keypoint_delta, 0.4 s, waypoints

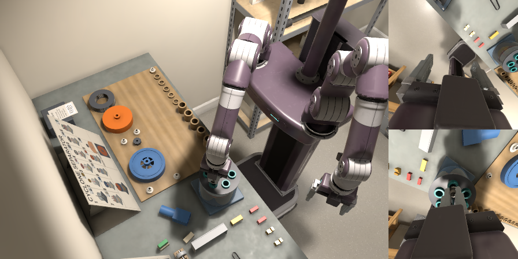R 85 1114 555, 0 100 0, -95 0 32, 13. L 416 992 414, 0 100 -1, -90 0 44, 94. Base. Camera 1313, 1 82 57, 100 -1 0

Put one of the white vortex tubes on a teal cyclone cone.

R500517499487499504513499495 L500500501500499500499500499 B500501500
